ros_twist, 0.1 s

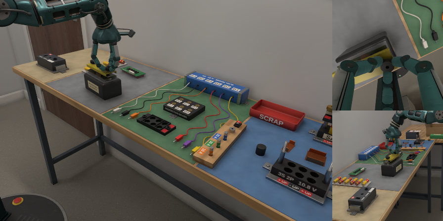R 375 359 924, 0 -5 -100, 6 -100 5, 20, tips 0 -19 152, 15 9 151, -16 9 151. Base. Camera 810 -498 1272, -21 85 -49, 97 25 2

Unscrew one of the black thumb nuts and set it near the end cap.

twist: {linear: {x: 0.000, y: -0.004, z: 0.000}, angular: {x: 0.00, y: 0.00, z: 1.84}}
gripper: {position: 0.005}
thumb: {thumb_x: 0.000, thumb_y: 0.010, thumb_z: -0.004}
index: {index_x: 0.000, index_y: 0.000, index_z: 0.000}
middle: {middle_x: 0.009, middle_y: -0.008, middle_z: -0.008}
cmd_vel: {linear: {x: 0.000, y: 0.000}, angular: {z: 0.00}}
